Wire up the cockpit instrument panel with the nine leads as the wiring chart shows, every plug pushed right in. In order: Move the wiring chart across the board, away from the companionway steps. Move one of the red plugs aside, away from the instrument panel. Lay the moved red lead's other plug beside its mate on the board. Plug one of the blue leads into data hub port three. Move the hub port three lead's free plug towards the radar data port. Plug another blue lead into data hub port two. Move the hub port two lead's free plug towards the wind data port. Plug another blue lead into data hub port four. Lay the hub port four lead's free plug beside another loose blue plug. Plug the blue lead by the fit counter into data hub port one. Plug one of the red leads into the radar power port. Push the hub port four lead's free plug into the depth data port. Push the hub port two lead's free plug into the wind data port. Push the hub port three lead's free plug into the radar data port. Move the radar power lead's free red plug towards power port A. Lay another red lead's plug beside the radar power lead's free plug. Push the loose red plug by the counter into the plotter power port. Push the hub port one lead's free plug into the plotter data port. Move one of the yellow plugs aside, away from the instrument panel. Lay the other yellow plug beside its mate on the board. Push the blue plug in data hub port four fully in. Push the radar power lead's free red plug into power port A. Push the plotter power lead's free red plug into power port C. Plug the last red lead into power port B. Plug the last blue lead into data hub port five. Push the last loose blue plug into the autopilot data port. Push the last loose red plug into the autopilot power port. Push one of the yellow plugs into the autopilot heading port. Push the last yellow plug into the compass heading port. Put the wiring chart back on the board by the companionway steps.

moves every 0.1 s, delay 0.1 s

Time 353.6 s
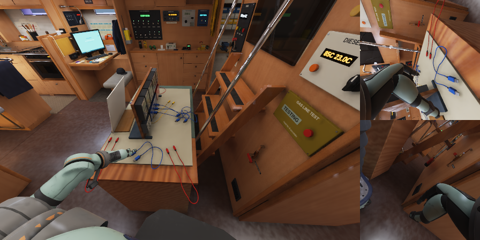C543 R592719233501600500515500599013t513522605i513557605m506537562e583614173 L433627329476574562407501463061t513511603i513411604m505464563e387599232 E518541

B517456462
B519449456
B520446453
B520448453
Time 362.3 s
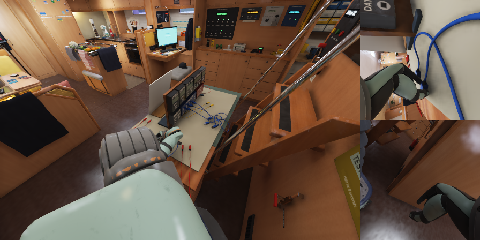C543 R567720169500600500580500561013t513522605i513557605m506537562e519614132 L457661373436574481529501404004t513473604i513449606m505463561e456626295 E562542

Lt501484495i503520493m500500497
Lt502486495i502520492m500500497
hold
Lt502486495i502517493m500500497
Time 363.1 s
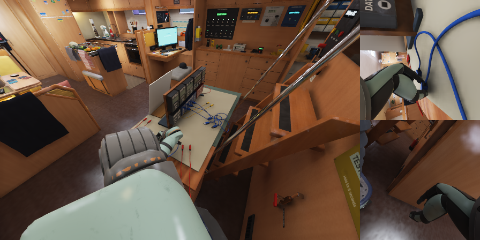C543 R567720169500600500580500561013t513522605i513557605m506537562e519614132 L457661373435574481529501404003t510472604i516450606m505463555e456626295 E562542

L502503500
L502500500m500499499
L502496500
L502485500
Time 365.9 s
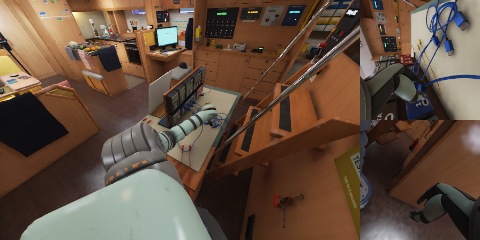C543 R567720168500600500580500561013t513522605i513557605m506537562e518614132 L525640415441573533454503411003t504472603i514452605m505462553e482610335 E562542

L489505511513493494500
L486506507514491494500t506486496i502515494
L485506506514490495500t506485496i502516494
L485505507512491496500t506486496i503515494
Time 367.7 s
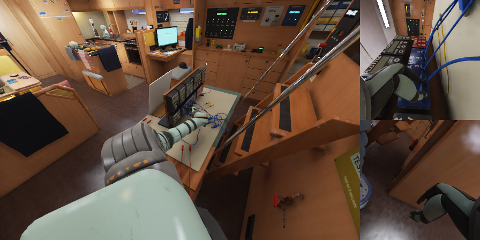C543 R567720168500600500580500561013t513522605i513557605m506537562e518614132 L512645425442568544476538410005t508474604i514451606m505462553e479610334 E562542

L501499500492503499500
L501499500490503498500
L501498501491503498500
L501498501493502499500
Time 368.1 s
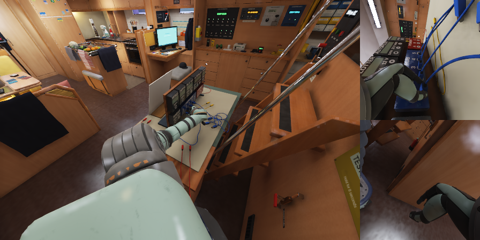C543 R567720168500600500580500561013t513522605i513557605m506537562e518614132 L513645425445575537473527407005t508474604i514451606m505462553e478610335 E562542

hold
L500498499
hold
hold
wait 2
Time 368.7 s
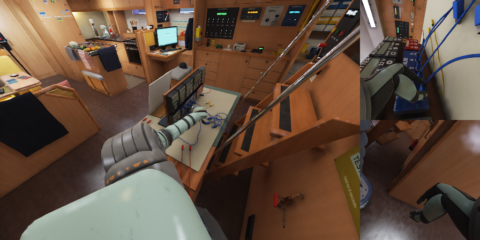C543 R567720168500600500580500561013t513522605i513557605m506537562e518614132 L513645425446577535472523407005t508474604i514451606m505462553e478609336 E562542

L498498500500501499500
L496498501
L495498502
L495498502499501500500
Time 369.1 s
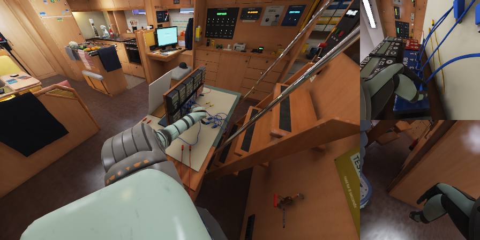C543 R567720168500600500580500561013t513522605i513557605m506537562e518614132 L512645426447577535472523407005t508474604i514451606m505462553e476609336 E562542

L495498502
L496498502500500500500
L497499502
L497498501
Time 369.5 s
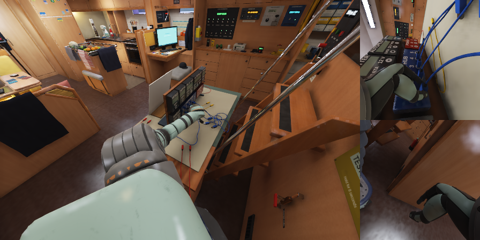C543 R567720168500600500580500561013t513522605i513557605m506537562e518614132 L510645427447577535471522407005t508474604i514451606m505462553e475608337 E562542

Lt502489497i501511496
Lt502487496i502513495
Lt502485495i502514494
Lt502483495i502515494
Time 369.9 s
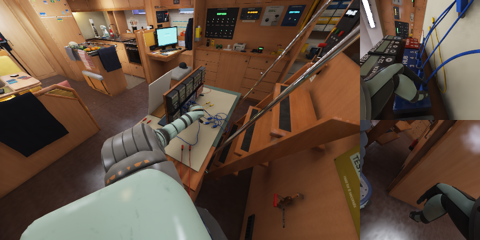C543 R567720169500600500580500561013t513522605i513557605m506537562e518614132 L510645427447577535471522407005t508474604i514451606m505462553e474608337 E562542

Lt502481493i501516493
Lt502480493i501517493
Lt503481494
Lt504482494i504518492
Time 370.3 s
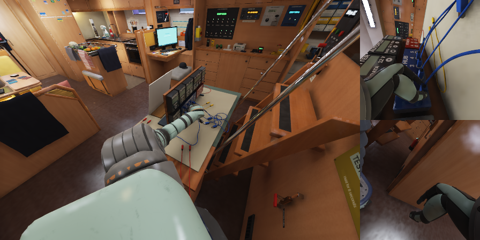C543 R567720169500600500580500561013t513522605i513557605m506537562e518614132 L510645427447577535471522407004t507474604i513452605m505462553e475608337 E562542

hold
Lt504479493
L499500500t506469486i506528485
L500500500t508462479i507534477
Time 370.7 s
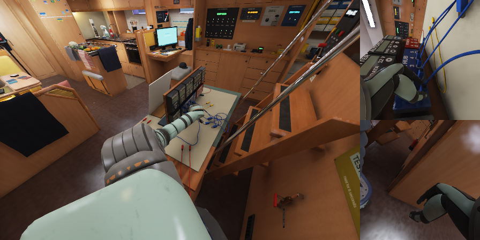C543 R567720169500600500580500561013t513522605i513557605m506537562e518614132 L510645427447577535471522407004t506474604i513453605m505462553e475608337 E562542

L498500500t509462479
L495500501t510461479i507534477
L493500502
L491500504e493497503
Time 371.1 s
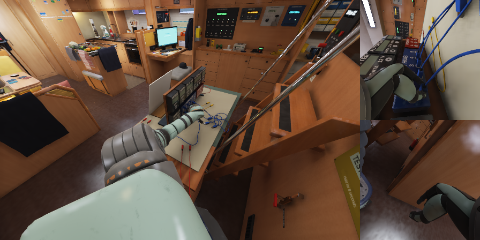C543 R567720169500600500580500561013t513522605i513557605m506537562e518614132 L510645427447577535471522407002t505473603i514453605m505462553e474608337 E562542

L490501505e493496504
L489501505t510462479i506532478
L489501505
L489501505t513461479i507532477
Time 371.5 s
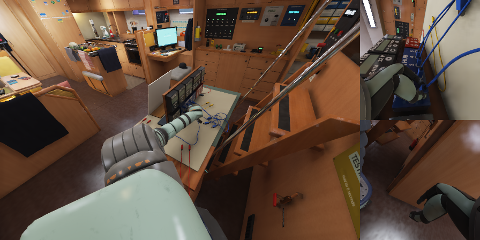C543 R566720169500600500580500561013t513522605i513557605m506537562e517614133 L507645428447577535471523407003t505474604i515455605m505462553e472608338 E562542

L489501505
hold
L491500505
L494500504
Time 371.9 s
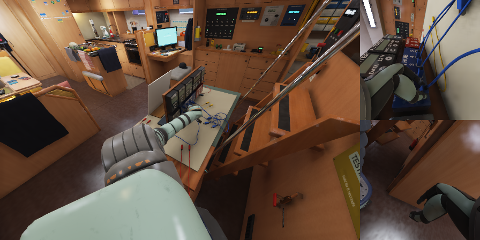C543 R566720169500600500580501561013t513522605i513557605m506537562e517614132 L507645428448578535471523407004t505475604i515456604m505462553e471608338 E562542

hold
hold
L495500502
L496499501
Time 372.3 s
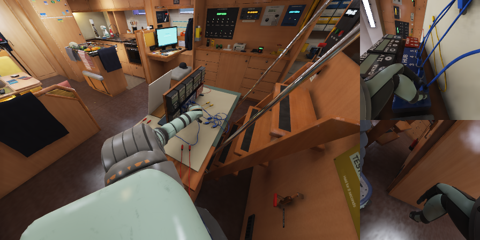C543 R566720169500600500580500561013t513522605i513557605m506537562e517614132 L508645428447578535471522407004t506476604i515456604m505462553e472607338 E562542

L497499501
L498499501
hold
L498499501
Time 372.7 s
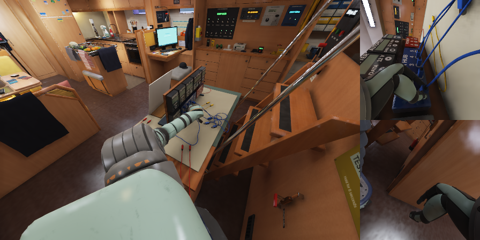C543 R567720169500600500580500561013t513522605i513557605m506537562e518614132 L508645428447577535471522407004t505475604i514456604m505462553e473607338 E562542

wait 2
L499498501
L500498501
L498498502
L496499503
L494499503
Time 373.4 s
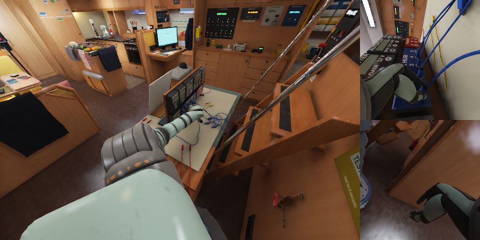C543 R567720169500600500580500561013t513522605i513557605m506537562e518614132 L509645428447577535471522407004t505476604i514456604m505462553e474607338 E562542

L492500504
L491500505
L490500505
L489501505
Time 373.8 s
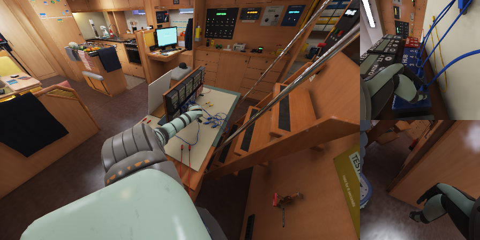C543 R566720169500600500580500561013t513522605i513557605m506537562e517614132 L507645429447577535471522407004t506476604i514456604m505462553e472607339 E562542

L489501506
hold
hold
L491500504
